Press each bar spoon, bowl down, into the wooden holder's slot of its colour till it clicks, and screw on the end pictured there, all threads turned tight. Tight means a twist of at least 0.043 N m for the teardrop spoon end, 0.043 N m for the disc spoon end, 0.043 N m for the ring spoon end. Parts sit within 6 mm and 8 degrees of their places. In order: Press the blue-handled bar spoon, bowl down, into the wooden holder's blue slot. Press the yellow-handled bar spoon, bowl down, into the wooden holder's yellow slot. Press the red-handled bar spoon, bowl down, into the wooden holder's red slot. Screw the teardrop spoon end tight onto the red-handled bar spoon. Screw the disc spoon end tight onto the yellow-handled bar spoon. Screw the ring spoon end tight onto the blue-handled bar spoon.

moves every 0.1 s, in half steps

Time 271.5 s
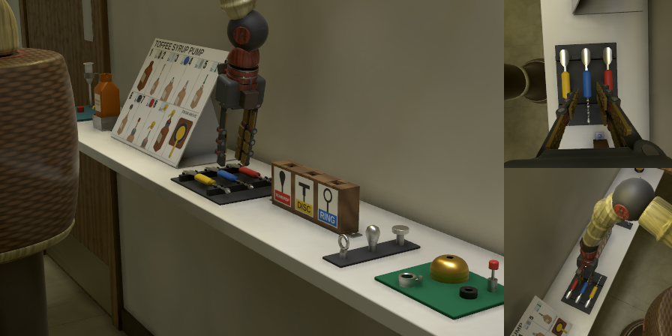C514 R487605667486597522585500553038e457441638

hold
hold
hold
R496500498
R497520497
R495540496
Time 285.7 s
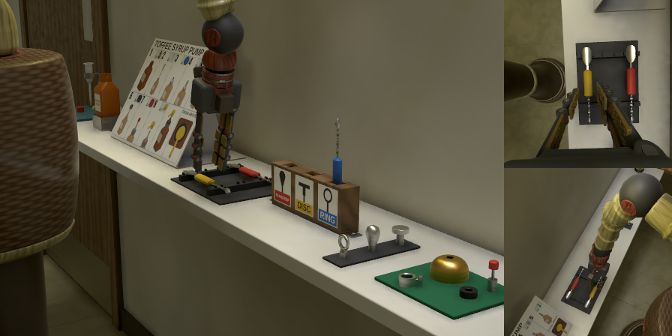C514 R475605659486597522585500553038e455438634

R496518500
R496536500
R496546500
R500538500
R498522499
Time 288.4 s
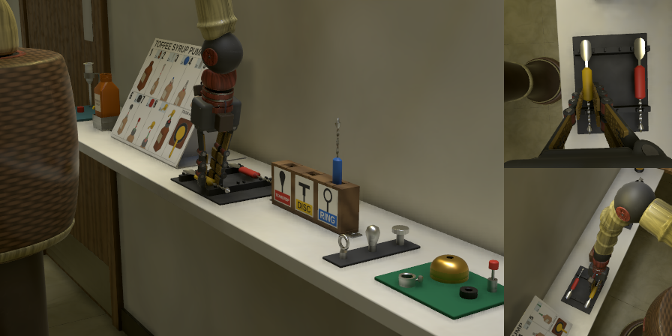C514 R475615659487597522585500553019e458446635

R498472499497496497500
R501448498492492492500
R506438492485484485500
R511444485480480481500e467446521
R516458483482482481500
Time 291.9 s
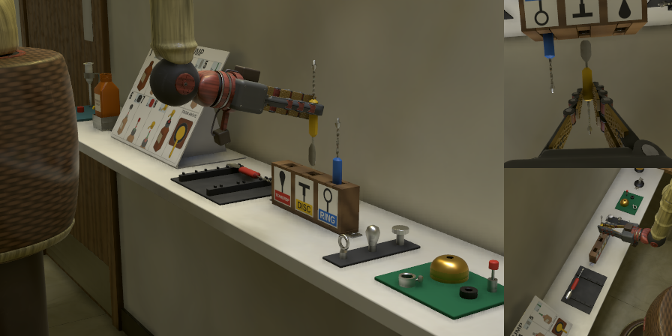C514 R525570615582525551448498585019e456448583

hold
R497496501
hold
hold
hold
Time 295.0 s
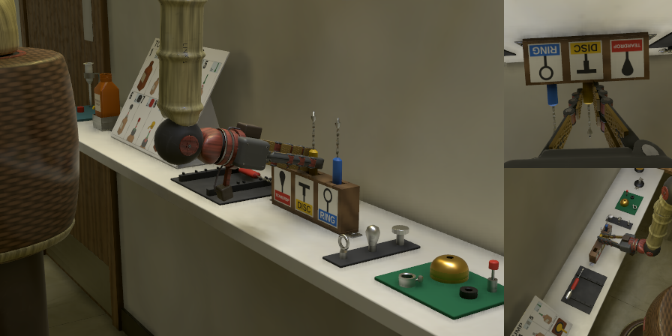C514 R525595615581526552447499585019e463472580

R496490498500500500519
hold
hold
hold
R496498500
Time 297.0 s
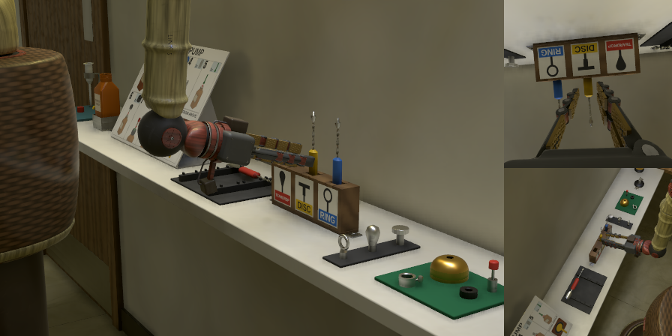C514 R518592610582529548451494587038e460467577

R460484496514524528500
R459486509513524530500
R460486522515522530500
R463488530515520530500
R466488538514520532500
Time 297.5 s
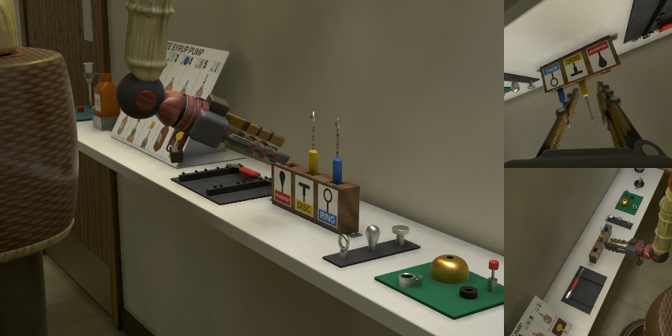C514 R508589613581546536474472593038e457453586

R470490544512520533500
R474492550510520533500
R478494551510522533500
R480496552510522533500
R482496553508522532500
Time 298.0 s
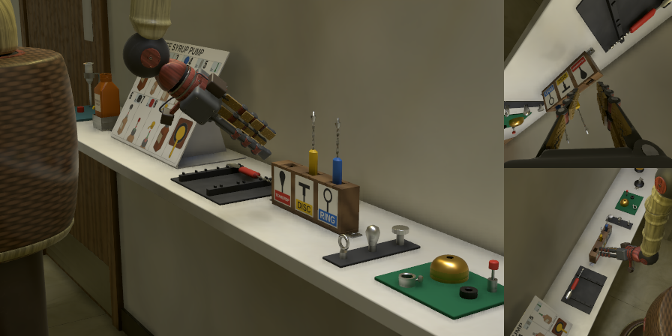C514 R502588626570566527503460591038e454438607

R485498555505522533500
R486500557505522535500
R488500558503522534500
R487502560501520533500
R489502561500520535500
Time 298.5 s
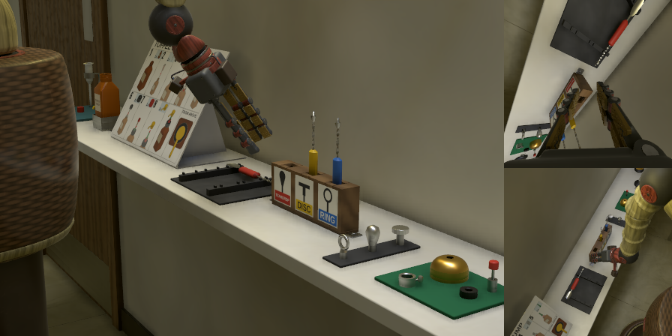C514 R499589641552584516533462587038e449427626

R492504560500520535500
R493506558502520536500
R493508558502520536500
R494508559500520535500
R497510558498520534500
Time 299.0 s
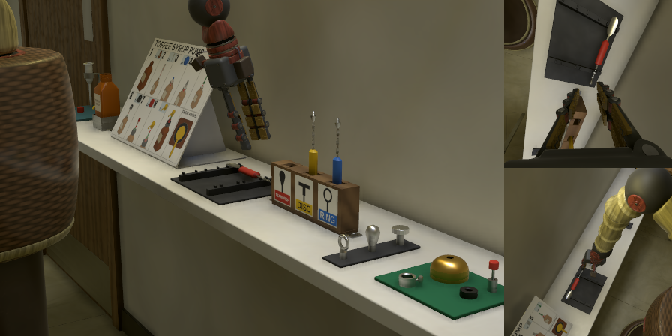C514 R498592656525596509559477578038e448426637

R498514556498520534500
R498518556499520532500
R497522553508520532500
R497526547516520529500
R499530537521522527500
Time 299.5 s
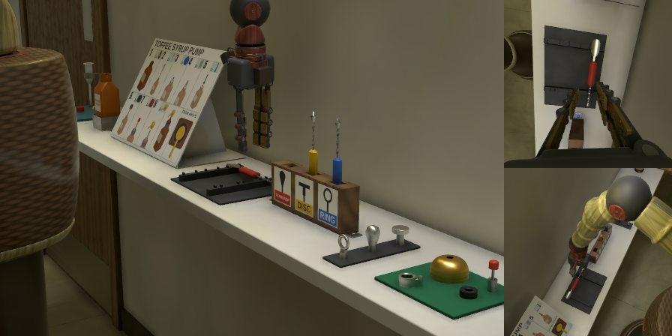C514 R498598670498599510576495565038e455435644

R501534524520522524500
R500532511514518517500
R499524502509512510500
R497510497505506504500
hold
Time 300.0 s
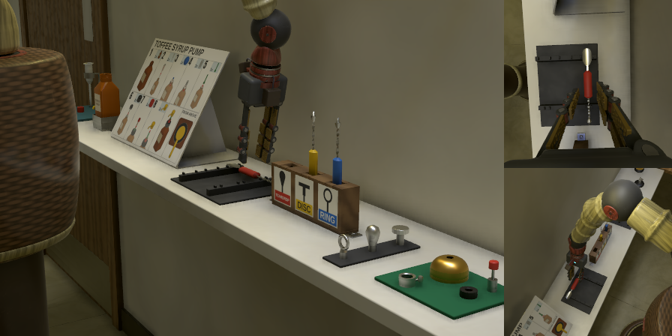C514 R498605674486597521584501554038e462444642

R496496498
hold
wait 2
R498498499
hold
hold
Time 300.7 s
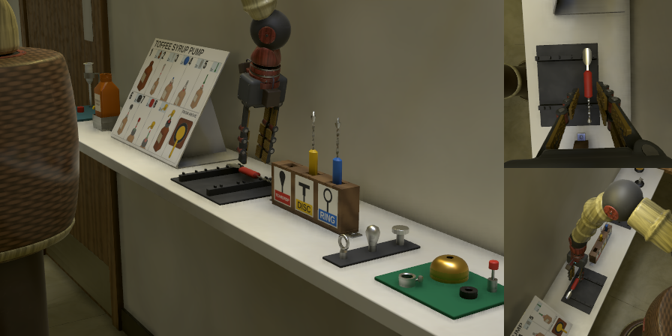C514 R498606674486597522584500554038e462445642

hold
R499516497500502500500
R499536497
R497546497
R498538499501500498500
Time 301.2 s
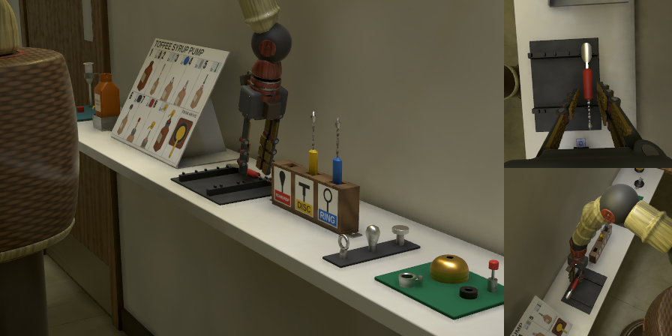C514 R498613673486597522585501553038e464450642

R498522499
hold
hold
R494496499500500500462
R496496500
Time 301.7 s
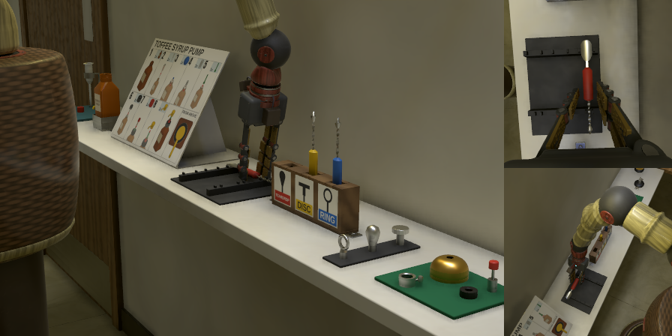C514 R498615673486597522585500553038e465452642

hold
hold
hold
hold
hold
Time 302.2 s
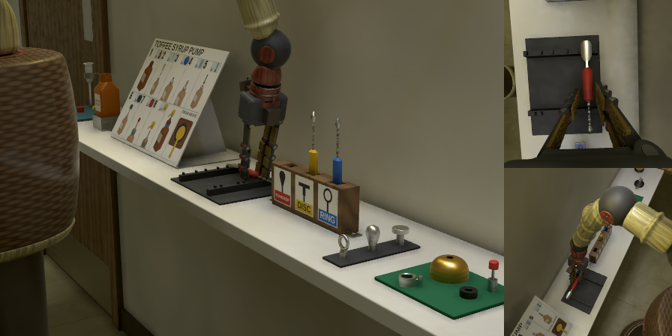C514 R498615673486597522585500553029e465452642

hold
hold
hold
hold
hold
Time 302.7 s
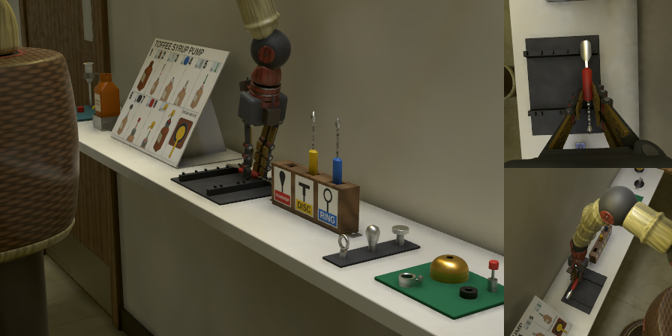C514 R498615673486597522585500553019e465452642

hold
hold
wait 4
R496472500497498497500
R496450498494492493500
R497440497488484486500
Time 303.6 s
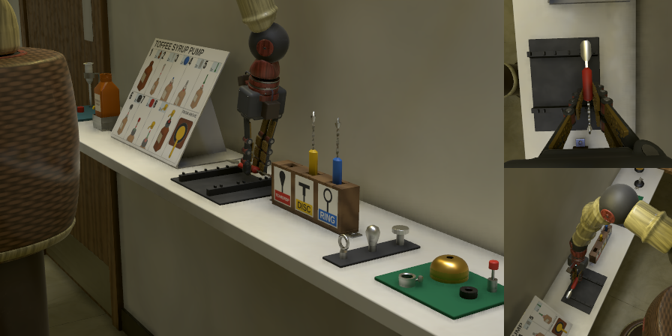C514 R498610673488597520584499555019e463448643

R496448494483478484500
R497450492477476482500
R498452490478476480500
R497452486486476477500
R494452482496476474500
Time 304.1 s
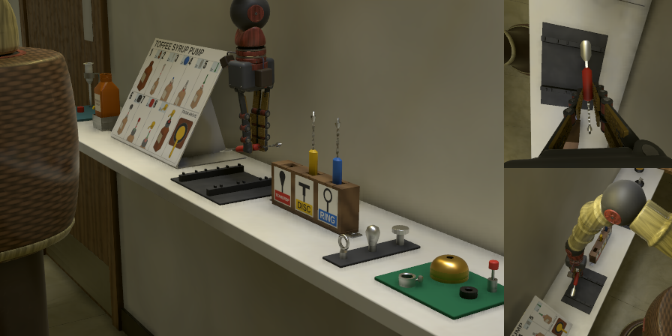C514 R498598671503600504570495571019e453434647

R494452478503476473500
R494454473507476473500
R497456472508476471500
R497458471504478469500
R499460467503478468500
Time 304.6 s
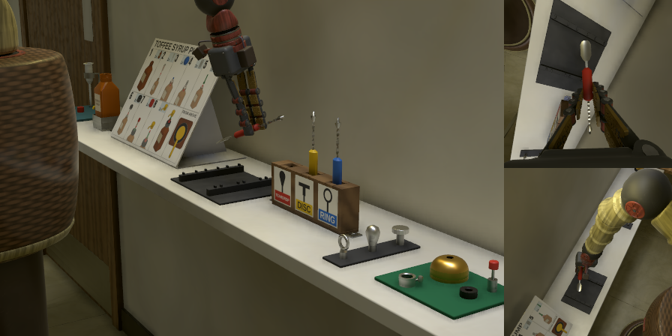C514 R497587665527595512549475583019e443422641

R500462461502480470500
R500464459500482470500
R500464459497482466500
R500464459495484465500
R501466457495484465500
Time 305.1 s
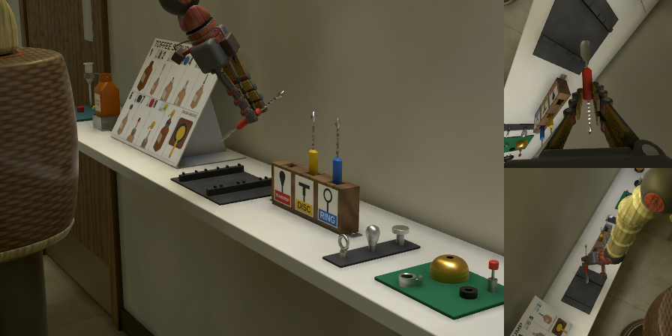C514 R498578655551584519525465590019e438418633

R503468458495484465500
R506468457495482465500
R508468456496482468500
R510470456496480468500
R512472457495480467500
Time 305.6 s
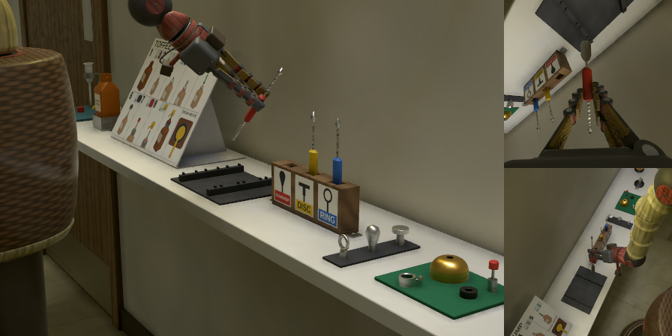C514 R500570644570566526499464593019e439420622

R514474458495480467500
R517476460492480468500
R521478461492480468500
R527480464492482468500
R529486467489482469500
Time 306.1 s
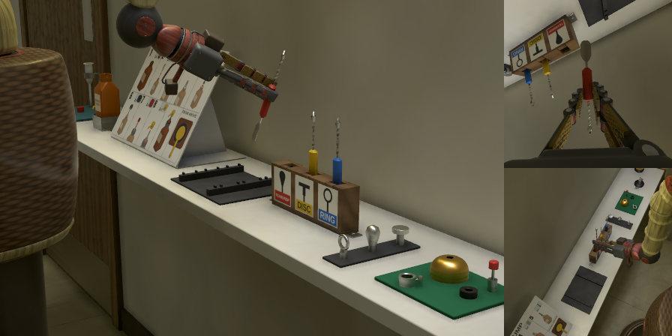C514 R506564633581546537473474593019e445428608

R532496477489480469500
R532504486489480469500
R527516494488480471500
R520524500488480473500
R508524501492484479500
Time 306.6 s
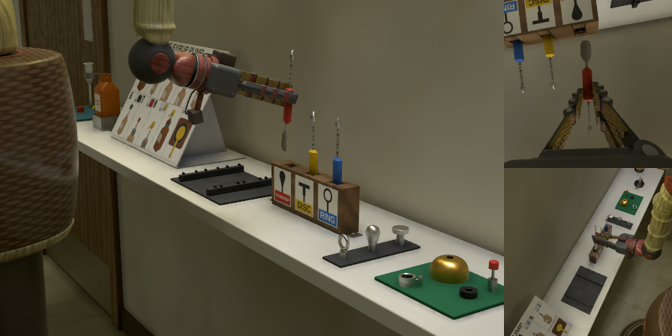C514 R514568630583529548452494587019e453443597

R497516501495490487500
R496506500497496492500
Re494508499
hold
hold
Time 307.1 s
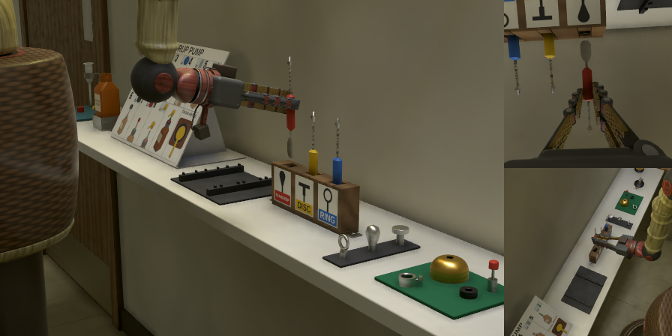C514 R514570630582524551447499585019e454448595

R498508499499500502500
R500520500498498504500
R500536500
R498546499
R496548500
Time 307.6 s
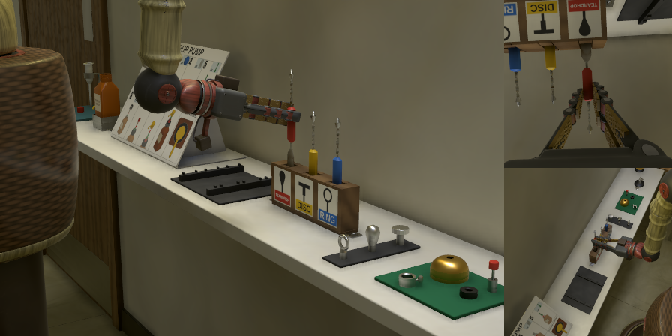C514 R515578630581526552447499584019e457455594

R496542500
R496542500
R496546500
R496546498
R498542499
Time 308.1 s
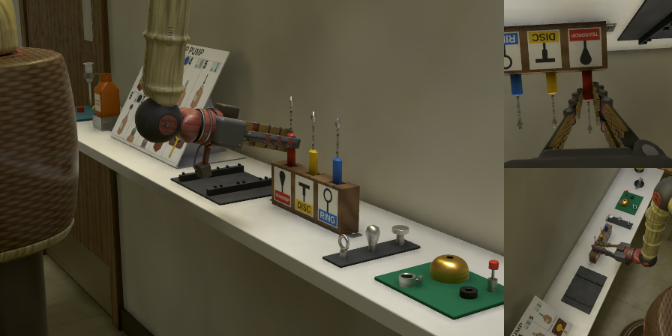C514 R515590630581526552447499585019e461468593

R498536499
R496530500
R496526500
R497526501
hold
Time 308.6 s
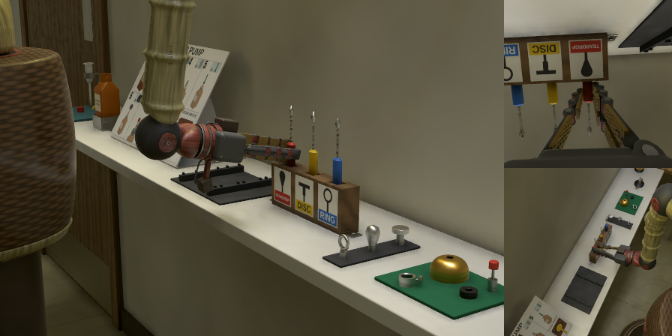C514 R515595630582523552446499584020e463475593

hold
hold
hold
R496502500
R496492500
R496490500
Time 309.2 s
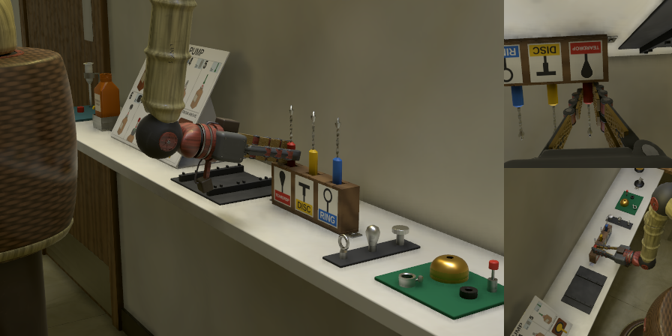C514 R515595630582525552447499585019e463473593

hold
hold
R496490498500500500519
hold
hold
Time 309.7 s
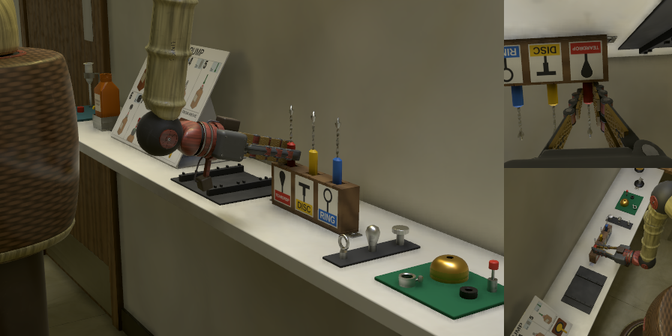C514 R515595631581526552447499585021e462472593

hold
hold
hold
hold
hold
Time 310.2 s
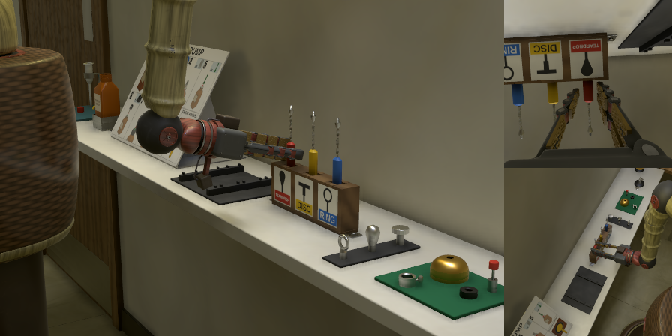C514 R515594630581526552447499585038e462471593

hold
R471488486497502501500
R452482471497504503500
R450480455491512507500
R466482448483520510500
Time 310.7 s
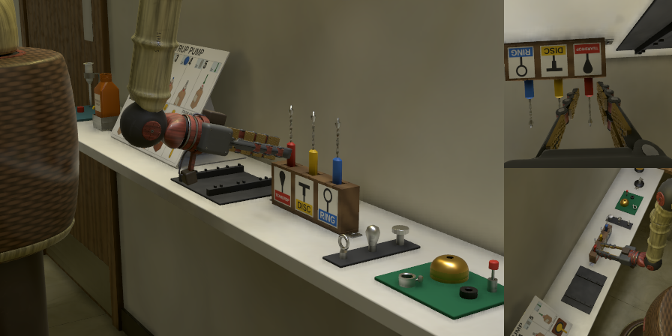C514 R508592625583530548450500587038e459467589

R484484445478526515500
R503488442478526517500
R516490442479524519500
R522492440479524519500
R526492439478522521500
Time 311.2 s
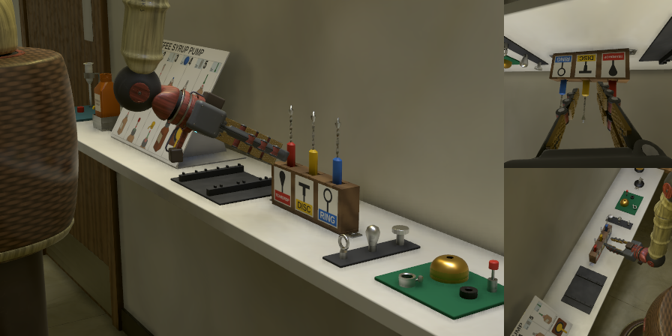C514 R509590610584549522468512594038e454451593

R528494440477520523500
R533492443478518525500
R535494443479516528500
R537494444479514528500
R539496445480512531500
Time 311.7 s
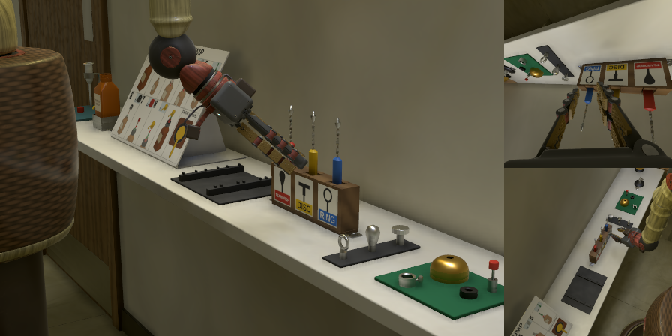C514 R518590595572569499478524594038e452438597

R541496446485506535500
R544496447489502535500
R544498447491498535500
R544500447496496535500
R546500448498494536500
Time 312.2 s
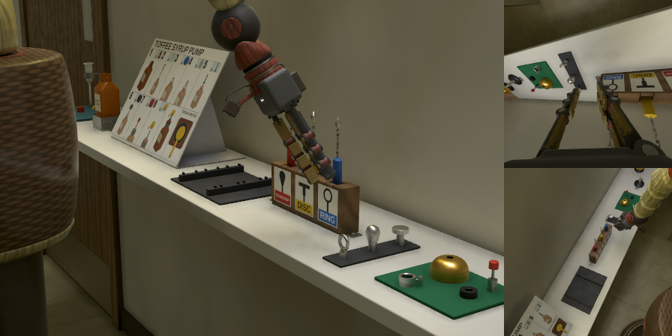C514 R530590581548587492470525592038e454434594

R547504451499492537500
R548506453502490536500
R547508451503490534500
R545516456503490534500
R544522464504488532500
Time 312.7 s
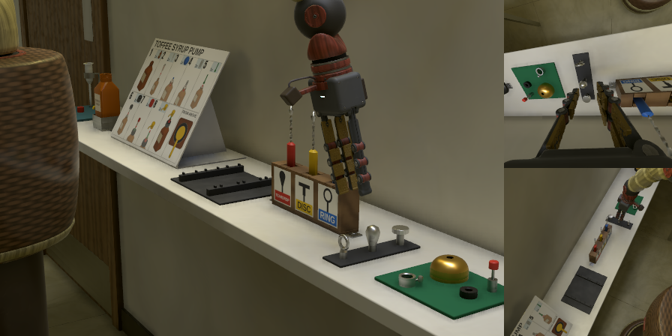C514 R543594569518598496456512589038e464444587

R534530477503488528500
R520532489504490521500
R505528498503494514500
R498516499501496507500
R496506500
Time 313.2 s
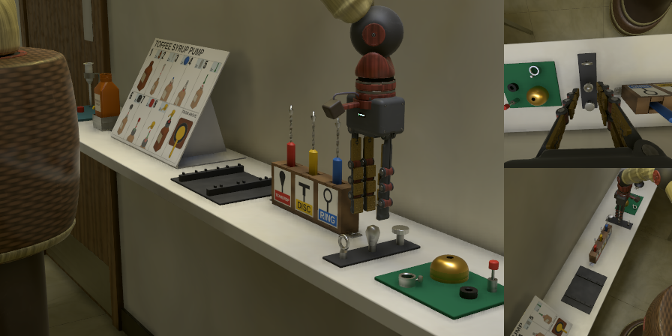C514 R549602566500600500448500585038e473460585

hold
hold
hold
R501516503
R501534503
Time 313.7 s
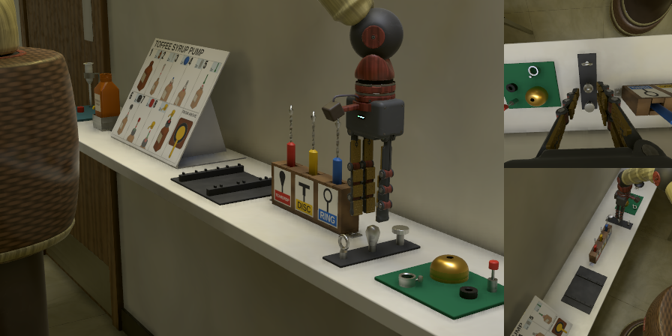C514 R549603566500600500448500585038e473461584

R498544504502500501500
R500534500
R496518500
R496502500
hold
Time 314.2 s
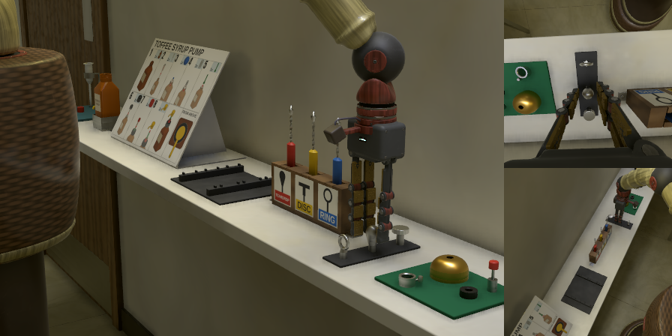C514 R549611566499600500448499585038e475468584

R497494501499498497462
R498496499
R498496499500500500500
hold
hold
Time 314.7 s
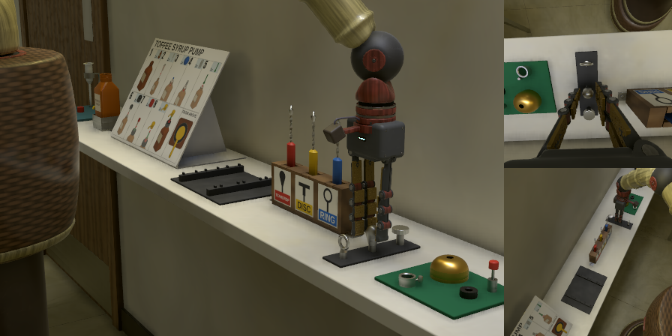C514 R549611566500600500447500585030e475468584

hold
hold
hold
hold
hold
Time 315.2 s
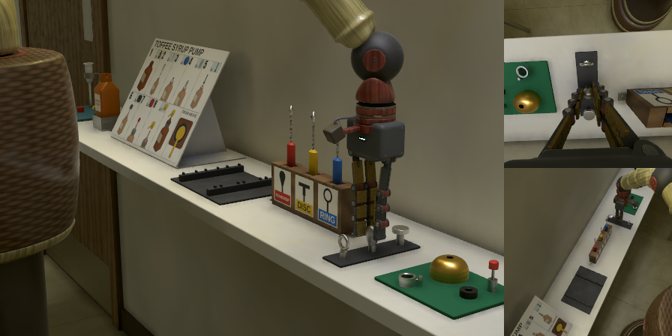C514 R549611566500600500447500585021e475468584

hold
hold
R496482500
R496468500
R498454499
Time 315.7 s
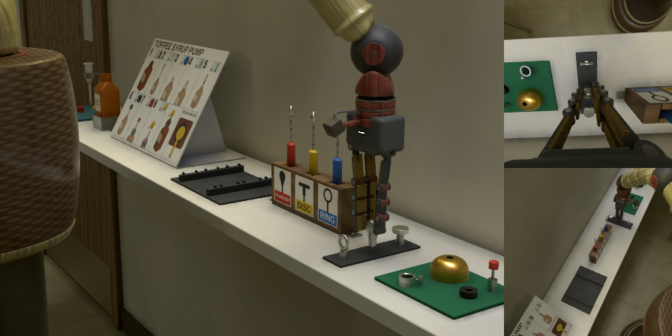C514 R549608566500600500447500585021e474465584

R495448502500502500500
R478430515500504500500
R462414532500506500500
R447410547500508500500
R439418556501506503500
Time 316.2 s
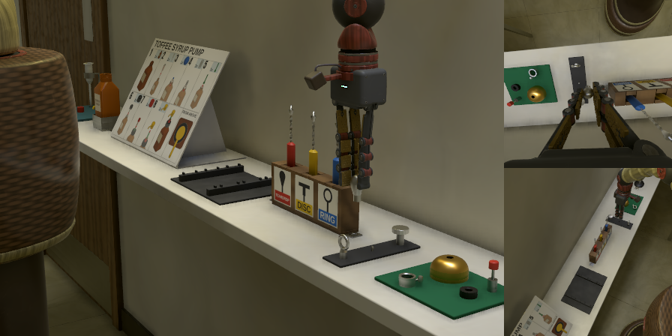C514 R541589573501600500451501587021e468447588

R438424563501504503500
R441428566
R442432569501502503500
R444432574
R447434577
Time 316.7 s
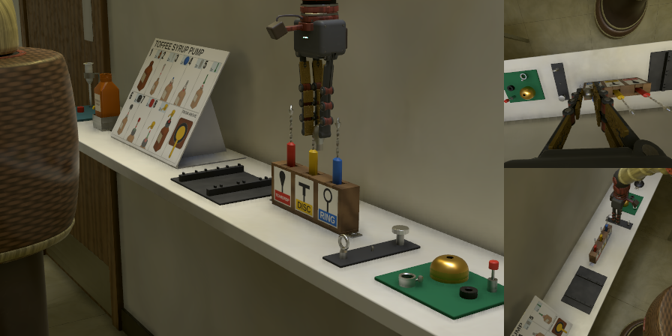C514 R527571591501600500453501588021e455427599

R450434581
R453436584502498501500
R456438588502496501500
R461444590501494503500
R471448594501494503500
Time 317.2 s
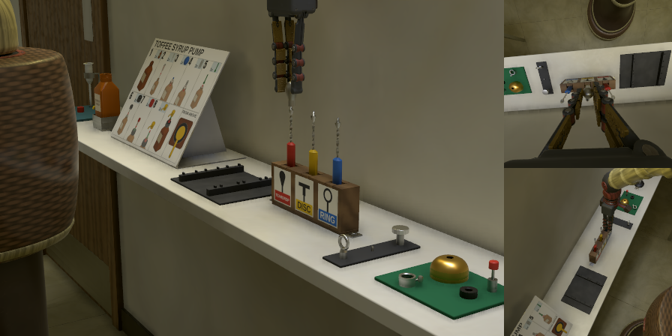C514 R516556613500600499450501587021e442413610

R482460592502494501500
R492474586502494501500
R502500566502494501500
R511516546
R508524523502500501500
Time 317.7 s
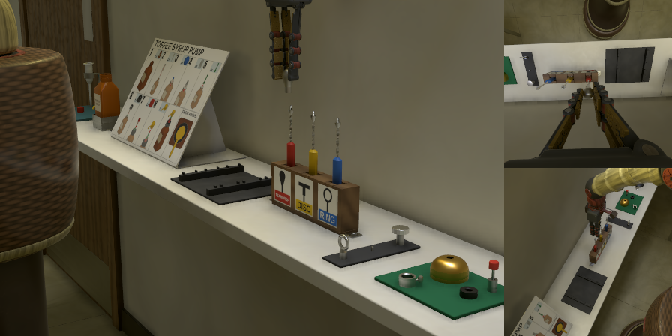C514 R517555631500600500447500585021e440412619

R503518508
R496508498
hold
hold
hold
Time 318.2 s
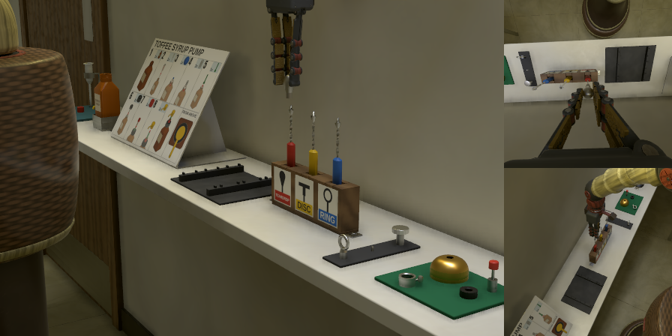C514 R517557631500600500447500585021e442414620

R501504503
R502510505
R500512504
R497510501
R496510498
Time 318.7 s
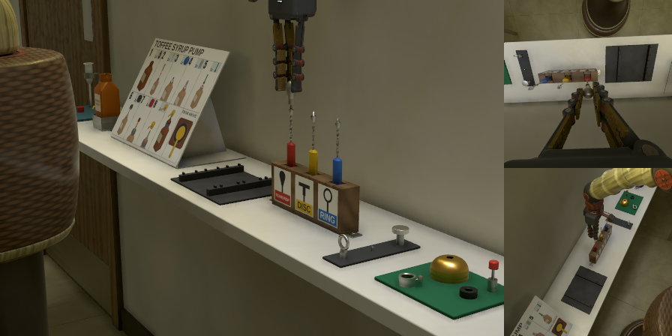C514 R517561632500600500447500585021e444416620

R496510498
R496510498
R496510500
hold
R496504500
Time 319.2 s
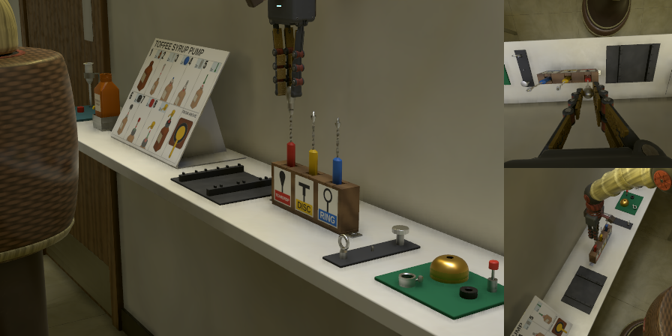C514 R517563631500600500447500585021e445417620

hold
hold
R496506500500542500500
R496506500500584500500
R496506500500602500500
R496506500500604500500
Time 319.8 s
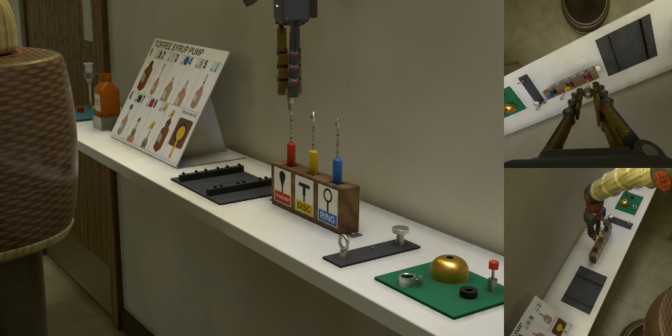C514 R518563631500600500491500600021e445417620

R496504500500604500500
R496504500500604500500
R496504500500604500500
R496504500500604500500
R497504501502604501500
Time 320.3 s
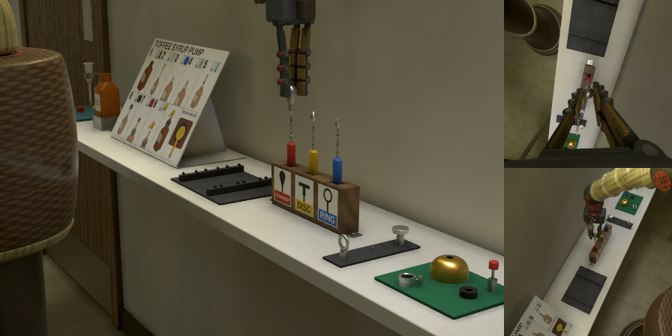C514 R518563631500600500574500567021e445417621

R497504501502604501500
R497504501500604500500
R497502501500604500500
R497502501500606500500
R497502501500606500500
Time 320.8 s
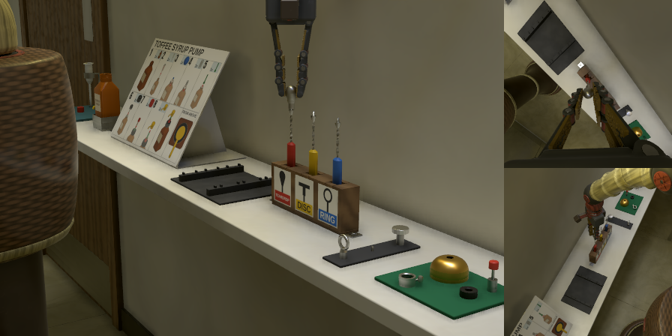C514 R518563631500600500598500480021e445417621

R496500500500604500500
R496500500501604498500
R496500500501604498500
R496500498502596501517
R498500499502558501500
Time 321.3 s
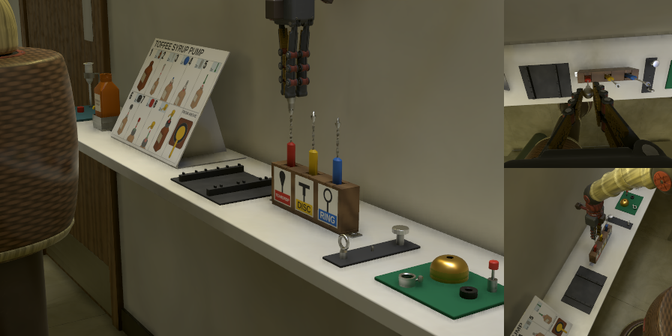C514 R518563631500600500545500411021e445417620

R497500501500516500500
R496500500500488500500
R496496500500472500500
R496494498501440498500
R496494500501408498500
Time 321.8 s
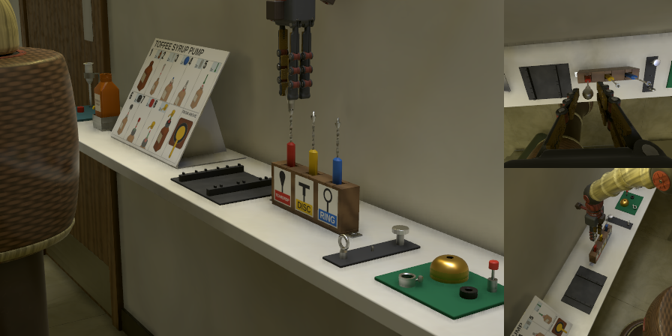C514 R518563631500600500557500418038e445417620

R496496500500390500500
R496496500500386500500
R498498499500386500500
R498498499498386499500
R496496498498386499500
